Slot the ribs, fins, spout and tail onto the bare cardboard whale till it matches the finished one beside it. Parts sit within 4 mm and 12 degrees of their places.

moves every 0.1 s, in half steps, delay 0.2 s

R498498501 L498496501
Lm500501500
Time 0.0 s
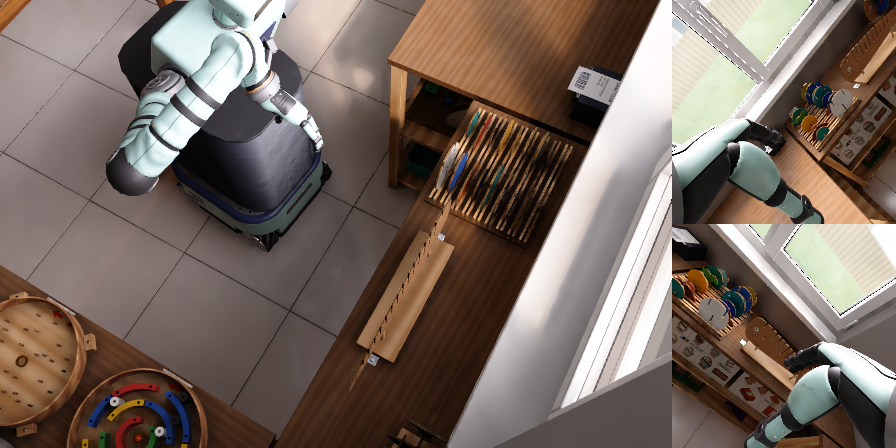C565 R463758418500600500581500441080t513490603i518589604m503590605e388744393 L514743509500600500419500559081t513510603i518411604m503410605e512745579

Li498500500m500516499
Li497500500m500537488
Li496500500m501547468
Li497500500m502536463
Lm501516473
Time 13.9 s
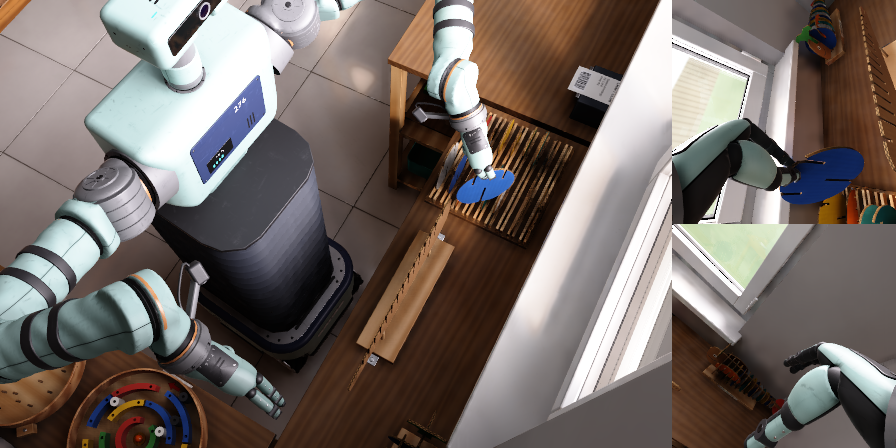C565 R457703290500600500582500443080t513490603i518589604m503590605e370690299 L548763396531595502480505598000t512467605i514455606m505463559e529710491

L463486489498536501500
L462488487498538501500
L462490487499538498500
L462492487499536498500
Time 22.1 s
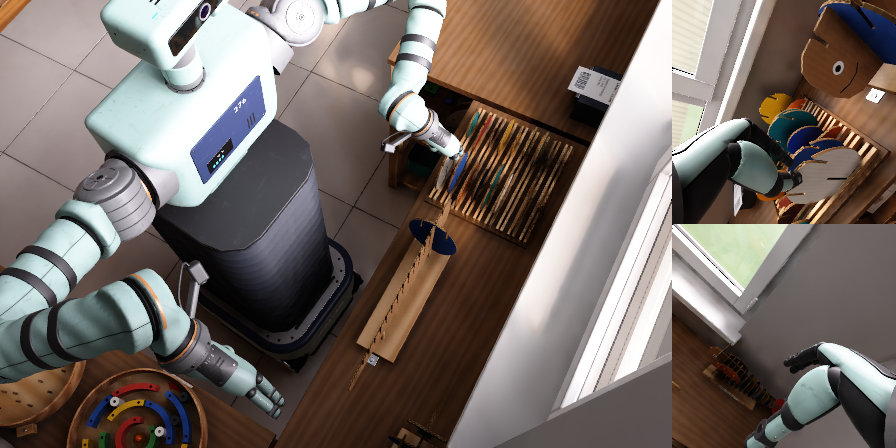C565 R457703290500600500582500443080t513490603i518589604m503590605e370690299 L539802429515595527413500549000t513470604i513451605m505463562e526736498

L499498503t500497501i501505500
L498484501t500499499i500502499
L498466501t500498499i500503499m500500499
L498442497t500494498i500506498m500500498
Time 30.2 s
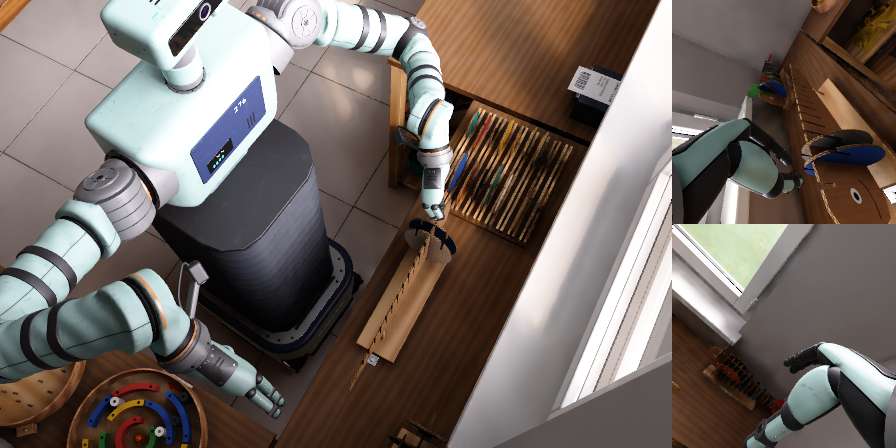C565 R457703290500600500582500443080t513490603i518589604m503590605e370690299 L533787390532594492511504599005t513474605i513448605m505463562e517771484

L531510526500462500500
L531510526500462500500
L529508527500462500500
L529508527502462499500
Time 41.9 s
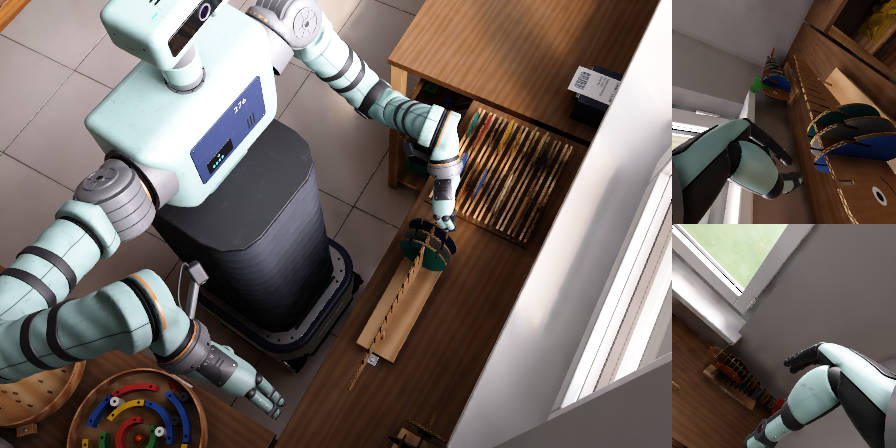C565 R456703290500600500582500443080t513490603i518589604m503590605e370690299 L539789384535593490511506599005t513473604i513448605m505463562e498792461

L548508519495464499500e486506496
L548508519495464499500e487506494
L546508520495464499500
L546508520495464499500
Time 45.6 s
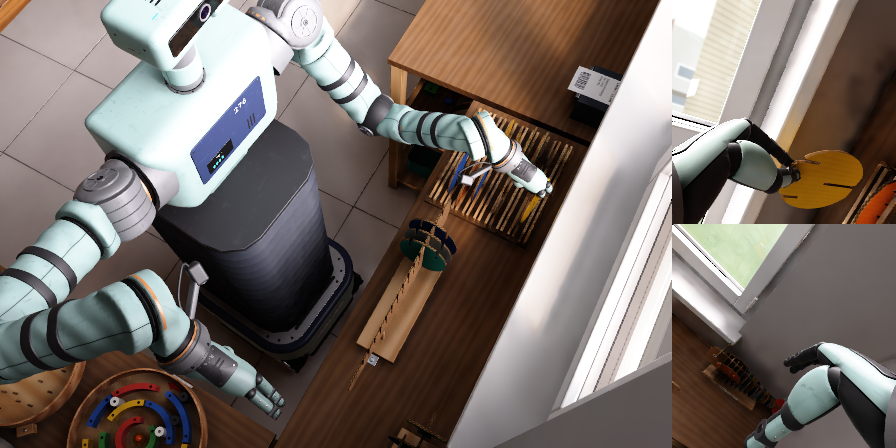C565 R456704290500600500582500443080t513490603i518589604m503590605e370690299 L576786397535593512426520565000t513467604i514455606m505463559e499790448

L445470481505538501500
L445472481505538501500e507496505
L445472481503538501500e520492523
L445470481503538501500e524490521
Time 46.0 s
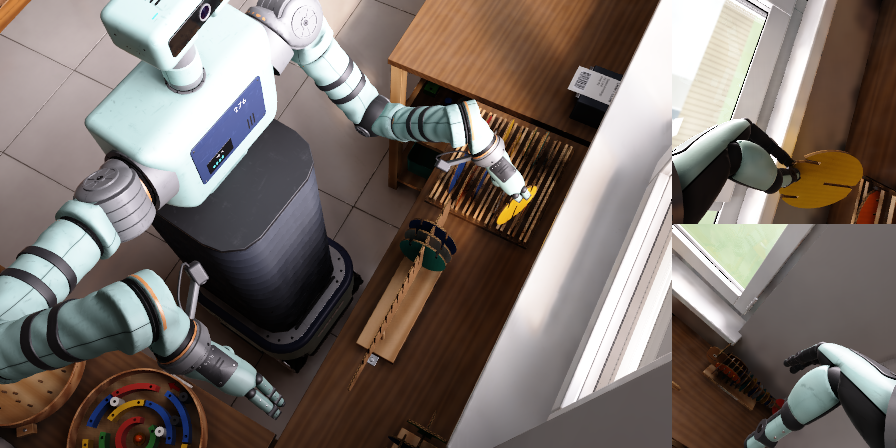C565 R456704290500600500582500443080t513490603i518589604m503590605e370690299 L565780392538592505447517583000t513467604i514455606m505463559e499790449

L445472481504536502500e517490506
L445472481504536502500e513490495
L445470481503538501500
L447470480503538501500
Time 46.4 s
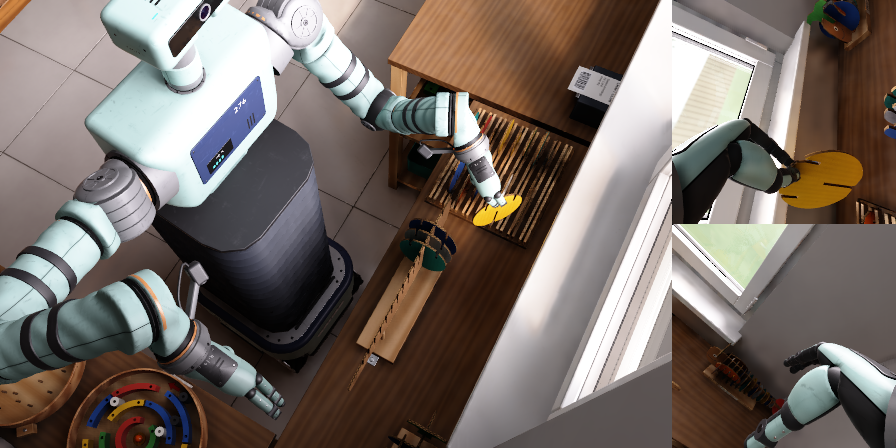C565 R457703290500600500582500443080t513490603i518589604m503590605e370690299 L553774387538592497472515595000t513467604i514455606m505463559e503788451

L447472480504538502500
L445474481504538502500
L445480481504538502500
L447484480503536501500e511488487
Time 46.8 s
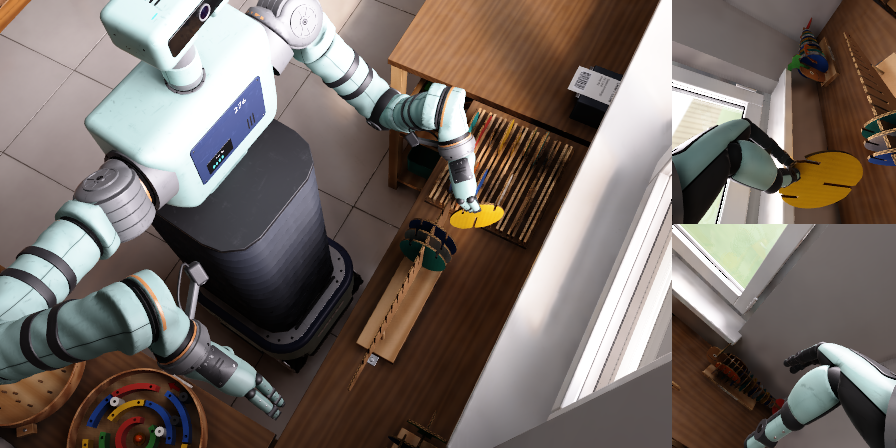C565 R456704290500600500582500443080t513490603i518589604m503590605e370690299 L541768382536593489500512599000t513467604i514455606m505463559e506785449

L447488480503536501500e508490486
L447490480504538502500e509490488
L448494482504536502500e507490489
L452498484503532501500e502494487
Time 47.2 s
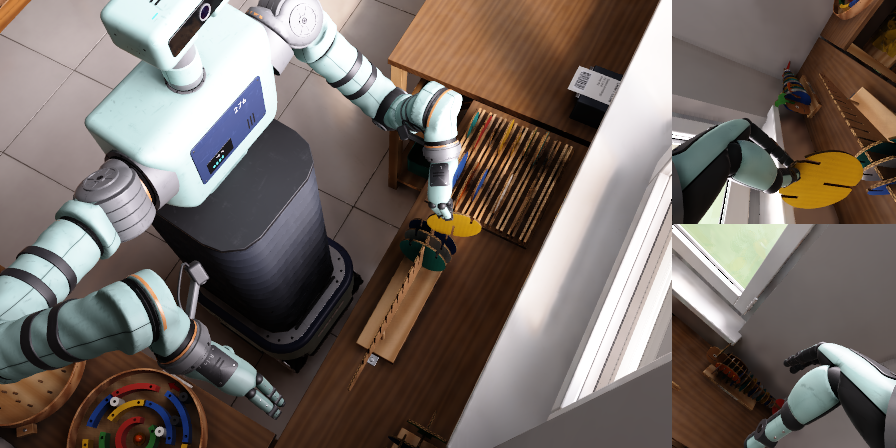C565 R456704290500600500582500443080t513490603i518589604m503590605e370690299 L529765376532593482527509596000t513467604i514455606m505463559e509782447

L454508485501520502500
L460514486499508503500
L475510493
hold
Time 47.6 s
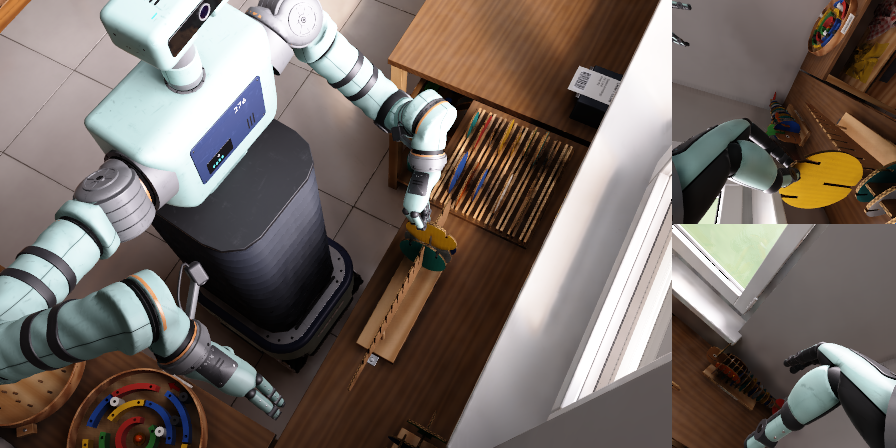C565 R456704290500600500582500443080t513490603i518589604m503590605e370690299 L519766372528594478545508589000t513467604i514455606m505463559e507783445

hold
hold
L501502506490506503500
L503510510483510507500
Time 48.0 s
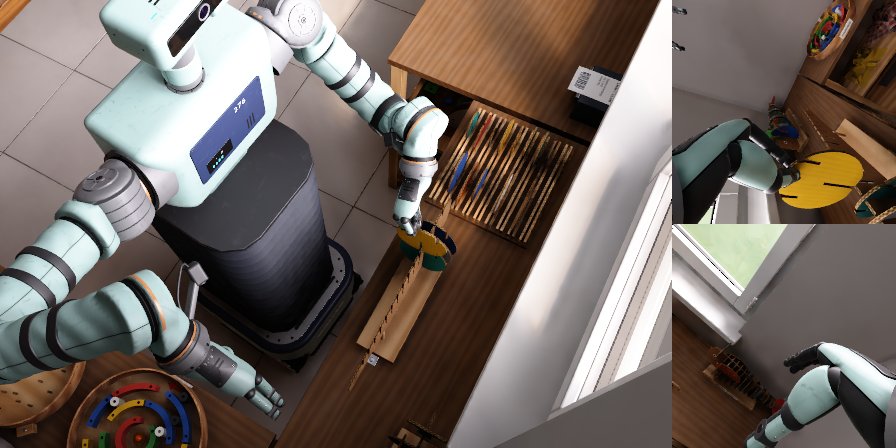C565 R456704290500600500582500443080t513490603i518589604m503590605e370690299 L517767371527594478545508589000t513467604i514455606m505463559e507783444

L502532508487506505500e466530522
L500552504e468530528
L499558503e472524528
L499550503e479516528
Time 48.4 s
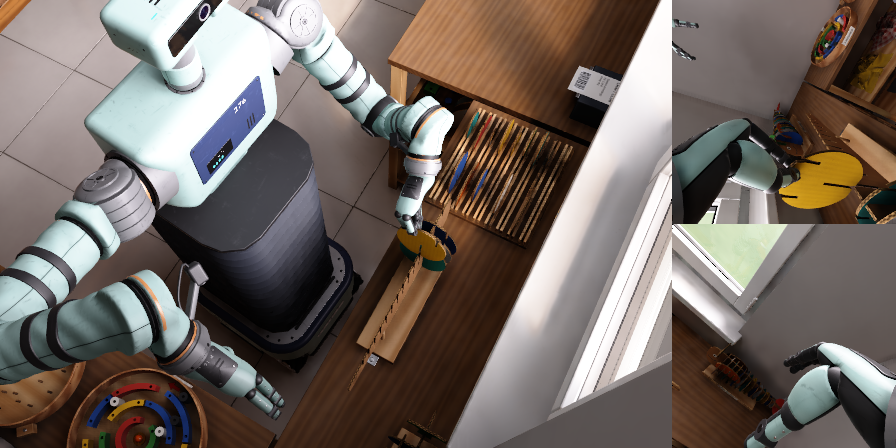C565 R456704290500600500582500443080t513490603i518589604m503590605e370690299 L517773372523592469548517586000t513467604i514455606m505463559e500789449

L499528503e490506519
Le499502505
hold
hold
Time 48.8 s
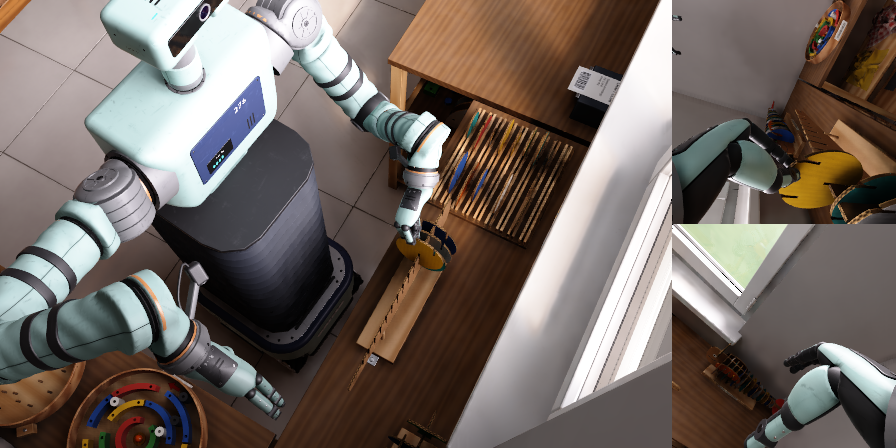C565 R456703290500600500582500443080t513490603i518589604m503590605e370690299 L517782372523592469548517586000t513467604i514455606m505463559e497792453

L499500503501500502500
L499506503
L498518504503500501500
L498532504505500497500
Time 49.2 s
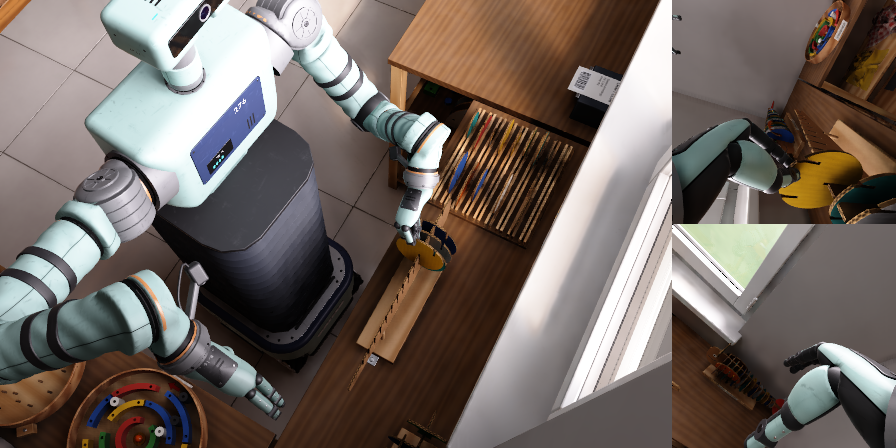C565 R456704290500600500582500443080t513490603i518589604m503590605e370690299 L517782372522593469548517586000t513467604i514455606m505463559e497792453

L498544501510500494500
L497550499514500492500
L497550499516500491500
L498544501513500490500e504498511
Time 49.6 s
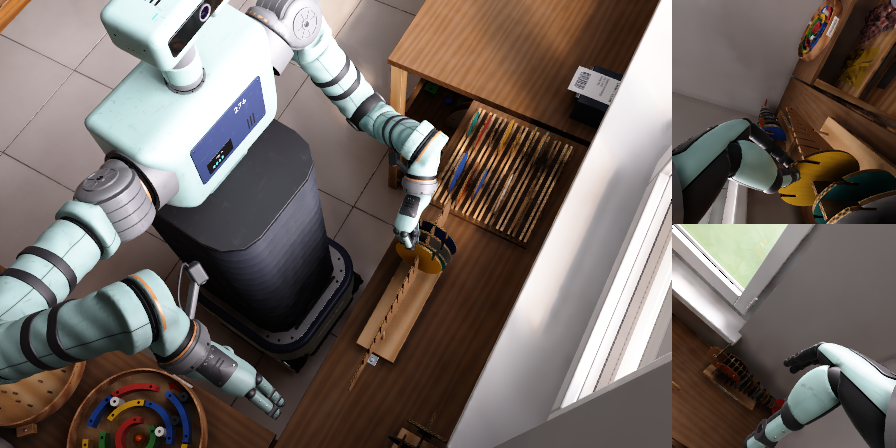C565 R456703290500600500582500443080t513490603i518589604m503590605e370690299 L517791372524594475549511587000t513467604i514455606m505463559e493794454

L499526503508500493500
hold
hold
hold
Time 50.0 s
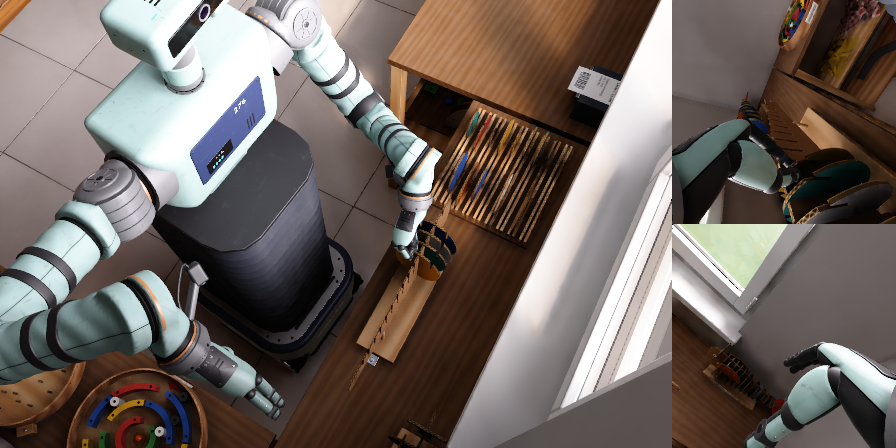C565 R456704290500600500582500443080t513490603i518589604m503590605e370690299 L517799372530594482549501587000t513467604i514455606m505463559e494794456

L498498501t500497500m500500499
L498500501t500499500i500501500
L499498503t500500499i500499500m500500501
L501492502t500501499i500498500m500500501
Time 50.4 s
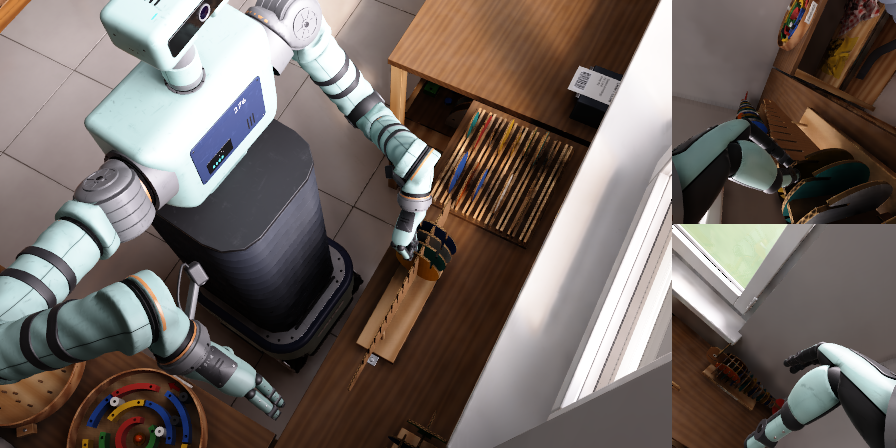C565 R456704290500600500582500443080t513490603i518589604m503590605e370690299 L517799371530594482549501587000t512468605i514455606m505463559e494794456

L501480502t501502500i500498500
L500466504t501503500i500497500
L503448512t500504500i499496500
L510438522500498500500t500503500i499496500m500500501
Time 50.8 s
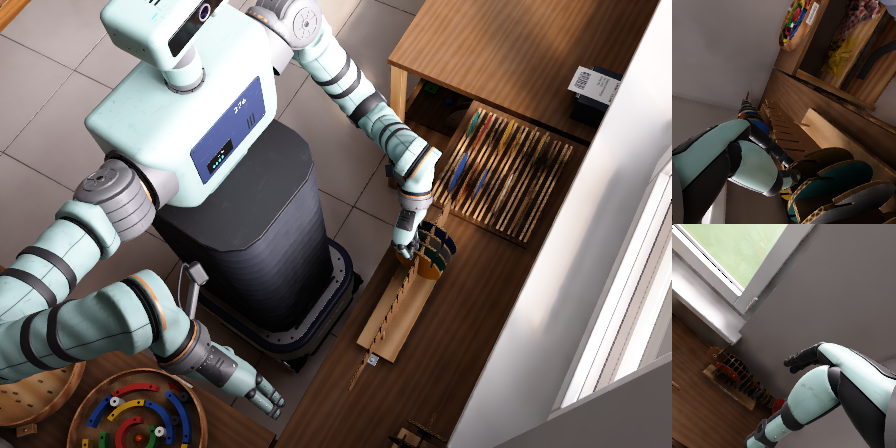C565 R457704290500600500582500443080t513490603i518589604m503590605e370690299 L517795372530594482549501587000t513470604i514452606m505463559e496792455

L516458535501486502500m500500502e521488513
L520484542499472503500
L520498542498464501500
L520502539500462500500m500500501
